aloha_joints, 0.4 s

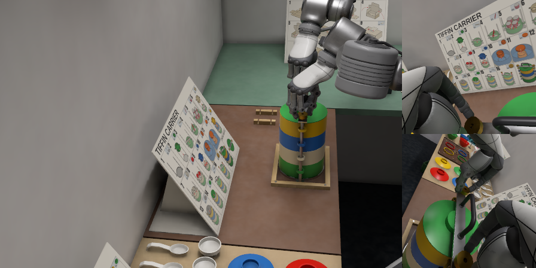R joints 109 65 -104 126 96 -29 12, 559 -77 245, 0 0 -100, 36 93 0, 14, tips 15 28 134, 17 70 136, 7 47 80, -11 44 71. L joints 99 48 -88 132 71 -100 136, 559 87 244, 0 0 -100, -84 -55 0, 13, tips 15 -29 134, 17 -69 135, 7 -47 79, -11 -43 71. Torso joints 700. Base. Camera 539 1319 950, 21 -82 -53, -98 -20 -7
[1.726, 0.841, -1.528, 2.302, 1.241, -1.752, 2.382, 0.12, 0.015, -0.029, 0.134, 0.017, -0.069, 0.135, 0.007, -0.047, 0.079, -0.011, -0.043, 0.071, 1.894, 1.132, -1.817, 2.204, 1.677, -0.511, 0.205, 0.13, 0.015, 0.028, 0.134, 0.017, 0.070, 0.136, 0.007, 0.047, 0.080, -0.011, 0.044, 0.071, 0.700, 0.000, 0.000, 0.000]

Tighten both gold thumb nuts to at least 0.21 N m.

[1.692, 0.916, -1.534, 2.360, 1.099, -1.622, 2.143, 0.00, 0.018, -0.056, 0.125, 0.021, -0.045, 0.126, 0.007, -0.047, 0.074, -0.011, -0.043, 0.065, 1.860, 1.149, -1.838, 2.293, 1.198, -0.598, 0.860, 0.00, 0.018, 0.055, 0.125, 0.021, 0.046, 0.126, 0.007, 0.047, 0.075, -0.011, 0.044, 0.066, 0.700, 0.000, 0.000, 0.000]
